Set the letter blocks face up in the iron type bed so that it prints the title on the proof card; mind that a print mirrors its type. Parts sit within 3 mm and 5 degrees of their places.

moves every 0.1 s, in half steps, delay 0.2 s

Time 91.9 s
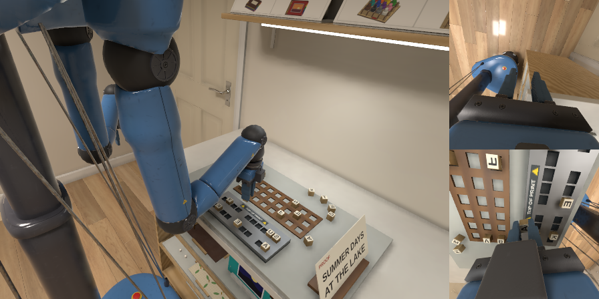C531 R525650421501600500440500420019e477615363 L390651510500600500575500566034e399615434

R476506495501518502500
R488506498500508500500
hold
hold
hold
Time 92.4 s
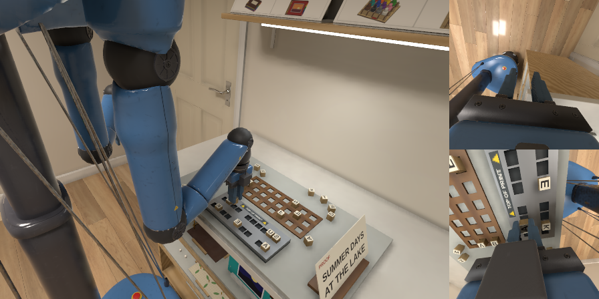C531 R516652419500600500424500434019e471615357 L391651510500600500575500566034e399615434

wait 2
R500510500
R502520499
R502522499500498500500
R500518500
R500516500
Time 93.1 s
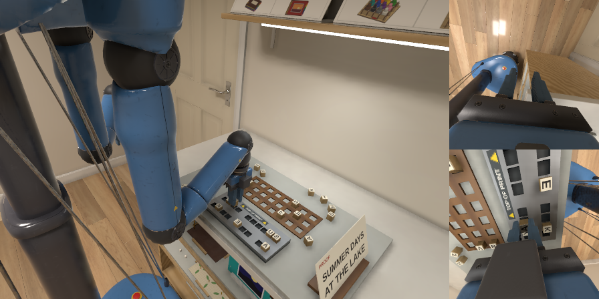C531 R517655419500600500425500434019e471615357 L390651510500600500575500566034e399615434

R500516500
R500510500
hold
hold
R500500500500500500512
